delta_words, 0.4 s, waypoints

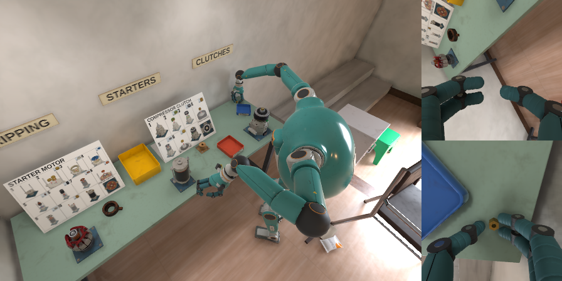R 215 1070 1430, 0 100 0, -75 0 66, 18, tips 0 -18 145, 12 17 146, -12 17 146. L -31 845 468, -60 79 -9, 80 60 0, 20, tips 0 19 130, 12 -18 131, -12 -18 131. Base. Camera 1087, 0 73 68, 100 0 0

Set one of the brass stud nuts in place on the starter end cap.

R left 1 down 1 tipaway 0 close 13t500507500i500494500m500494500 L away 1t500500500i500499500m500500500 B500500500
